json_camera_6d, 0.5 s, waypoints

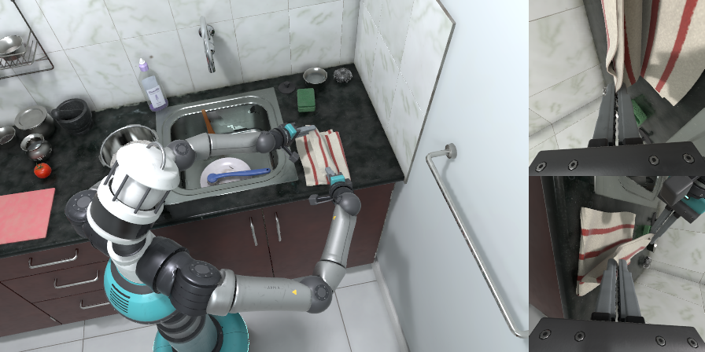R 206 -13 1421, -10 -41 91, -15 -89 -42, 2. L 163 -162 1533, 72 -25 65, -42 59 69, 3. Camera 1394, -9 -58 -81
{"right": {"position": [0.206, -0.013, 1.421], "rotation": [-0.983, 0.181, -0.028, -0.153, -0.894, -0.421], "gripper": 0.002}, "left": {"position": [0.163, -0.162, 1.533], "rotation": [0.556, 0.766, -0.322, -0.420, 0.593, 0.687], "gripper": 0.003}}

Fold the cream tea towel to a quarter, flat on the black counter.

{"right": {"position": [0.212, -0.021, 1.411], "rotation": [-0.988, 0.136, -0.079, -0.084, -0.881, -0.465], "gripper": 0.000}, "left": {"position": [0.167, -0.171, 1.523], "rotation": [0.577, 0.749, -0.325, -0.388, 0.602, 0.698], "gripper": 0.000}}
